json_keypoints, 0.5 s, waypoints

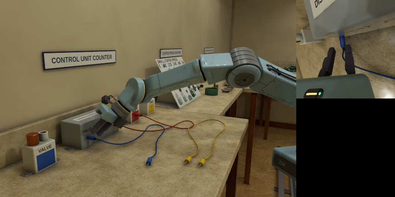R 855 -123 54, 70 -4 -71, -54 -68 -50, 25. Camera 867 686 336, -21 -95 -21, -98 22 0
{"arm": {"points": [770.3, -118.5, 139.0, 866.9, -107.9, 65.1, 842.9, -138.2, 42.8]}}

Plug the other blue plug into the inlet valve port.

{"arm": {"points": [739.2, -126.2, 158.9, 825.1, -88.9, 80.6, 814.9, -127.8, 63.2]}}
